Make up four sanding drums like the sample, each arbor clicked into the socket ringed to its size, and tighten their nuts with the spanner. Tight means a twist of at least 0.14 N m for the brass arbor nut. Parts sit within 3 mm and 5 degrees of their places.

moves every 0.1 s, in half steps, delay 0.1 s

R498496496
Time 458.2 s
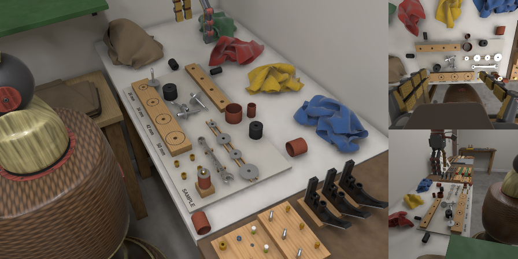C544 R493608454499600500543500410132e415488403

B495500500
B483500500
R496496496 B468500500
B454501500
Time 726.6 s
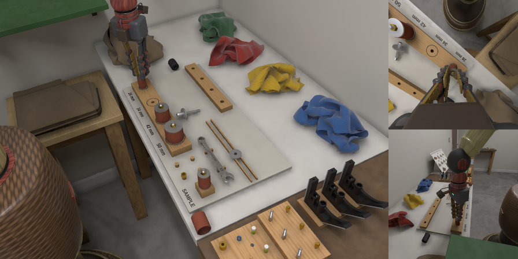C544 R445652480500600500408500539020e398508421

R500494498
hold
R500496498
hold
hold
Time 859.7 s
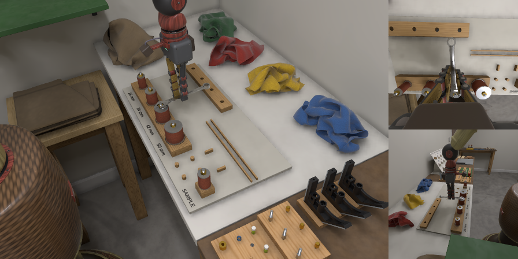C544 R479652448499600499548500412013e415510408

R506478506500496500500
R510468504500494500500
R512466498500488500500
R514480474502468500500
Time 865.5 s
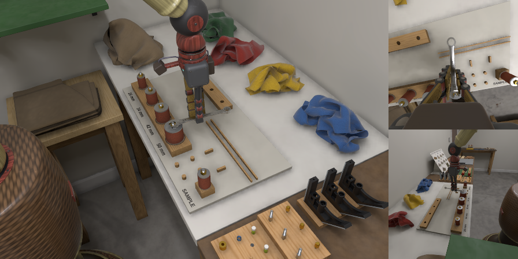C544 R490653424499600501521501402013e420509396

R500498490500512500500
hold
hold
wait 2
R498496494500506500500
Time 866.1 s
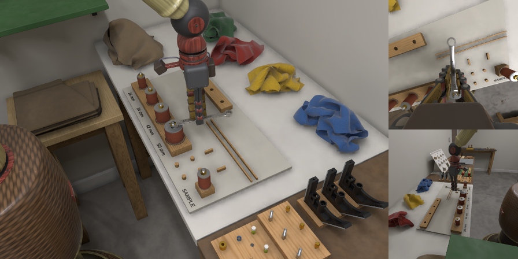C544 R491653423499600501516501401013e420509396

R500496488500514500500
R500496484500520500500
R500498484500522500500
R498498484500522500500
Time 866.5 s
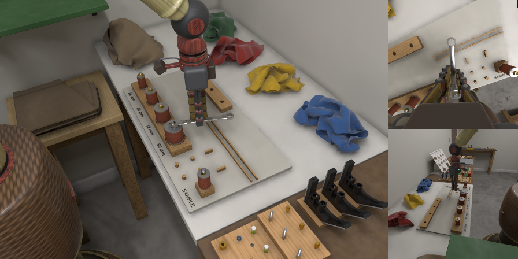C544 R491653421499600501506501400013e420509395

R498498486500520500500
R498496490
hold
hold
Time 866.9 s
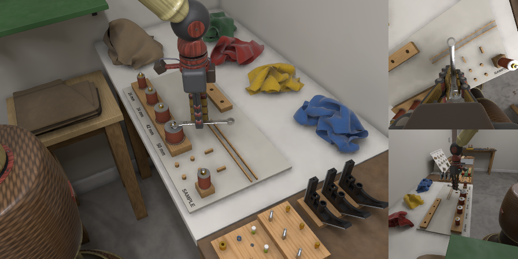C544 R491653419500600501495501400013e420509394

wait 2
R498498500500496500500
R500496502500492500500
R504486504
R510474504500496500500
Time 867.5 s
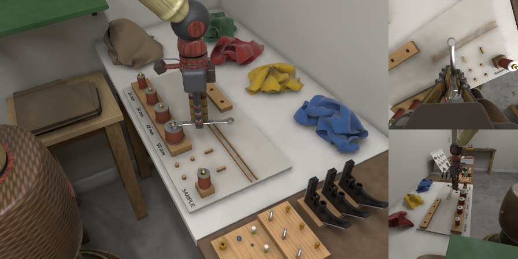C544 R491653419499600501498501400013e420509394

R512464510500488500500
R508466518500474500500
R490476532500450498500
R474486546500428498500
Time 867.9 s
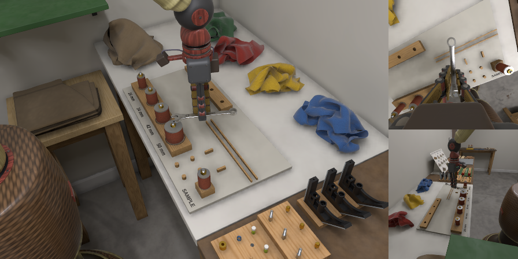C544 R493647422499600501508501400013e419507395

R464492556500414498500
R462500558500410500500
R466514550500418500500
R474524540500432500500
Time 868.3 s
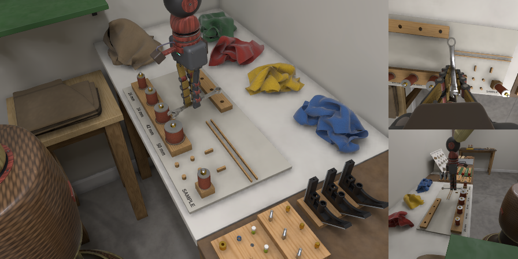C544 R486646434500600500568500427013e415507401

R484528524500456500500
R494524510502480500500
R498512500
hold
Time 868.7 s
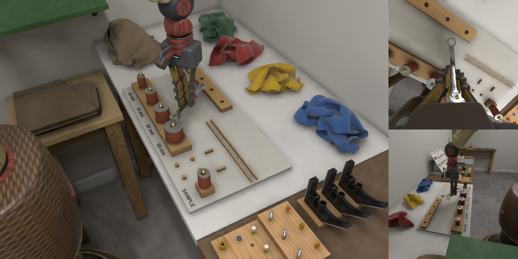C544 R483652439500600500586501448013e416509404

R498496496
hold
hold
hold
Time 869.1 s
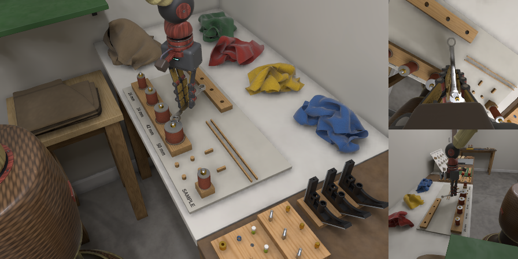C544 R483653439500600501585501448013e416509403

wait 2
R496496496500498500500
R494496492498496500500
R492498490498494500500
R494498488
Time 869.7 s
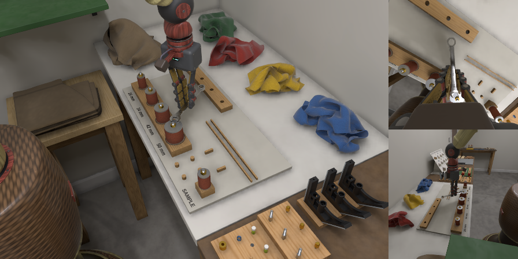C544 R483653439500600500586500449013e416509403

R496496488
R496496486
R496496486
R496496486
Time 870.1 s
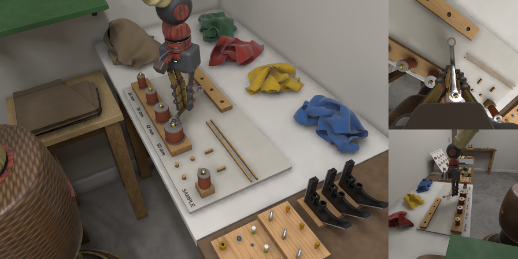C544 R482653437500600500587500451013e416508402

R496496488
hold
hold
hold
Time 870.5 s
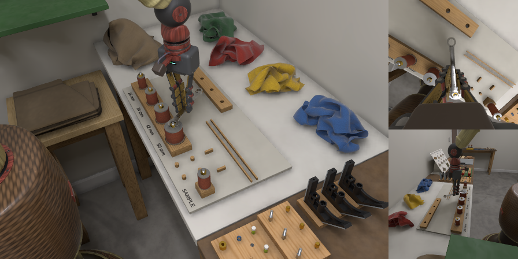C544 R481653435500600500587500451013e415508402

R502496494500506500500
R506496492500514500500
R510496490500520500500
R510498490500522500500
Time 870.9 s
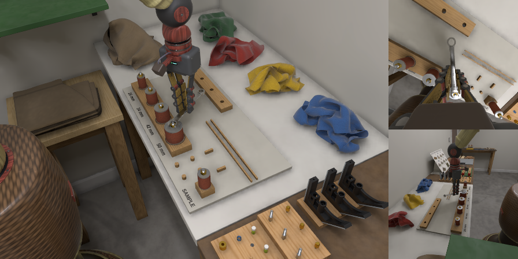C544 R483653434499600500583500444013e416508401

R512498488500526500500
R514498486500530500500
R514496484500532498500
R512496484500532498500
